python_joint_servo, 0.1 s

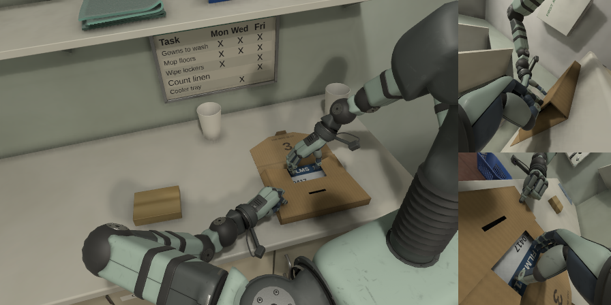R joints 138 16 5 108 -25 -26 -76, 468 -129 36, -1 0 -100, 19 98 0, 60, tips 13 3 105, 17 75 105, 4 75 105, -10 76 102. L joints 96 45 37 125 -40 -4 -113, 389 -8 35, 21 -73 -65, -17 63 -76, 0, tips 18 -37 67, 16 -40 105, 5 -36 62, -8 -33 55. Torso joints 710. Base. Camera -82 313 737, 69 -26 -67, -41 -91 -7
right.servo_j([2.403, 0.286, 0.079, 1.878, -0.428, -0.450, -1.322])
right.gripper.move(0.060)
right.move_thumb(0.013, 0.003, 0.105)
right.move_index(0.017, 0.075, 0.105)
right.move_middle(0.004, 0.075, 0.105)
right.move_ring(-0.010, 0.076, 0.102)
left.servo_j([1.672, 0.784, 0.643, 2.174, -0.695, -0.070, -1.967])
left.gripper.move(0.000)
left.move_thumb(0.018, -0.037, 0.067)
left.move_index(0.016, -0.040, 0.105)
left.move_middle(0.005, -0.036, 0.062)
left.move_ring(-0.008, -0.033, 0.055)
torso.move(0.710)
base.move(0.000, 0.000, 0.000)

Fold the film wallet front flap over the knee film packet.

right.servo_j([2.376, 0.284, 0.077, 1.875, -0.431, -0.429, -1.336])
right.gripper.move(0.048)
right.move_thumb(0.013, 0.006, 0.105)
right.move_index(0.017, 0.073, 0.105)
right.move_middle(0.004, 0.074, 0.105)
left.servo_j([1.670, 0.786, 0.640, 2.173, -0.692, -0.073, -1.969])
left.move_index(0.016, -0.032, 0.102)
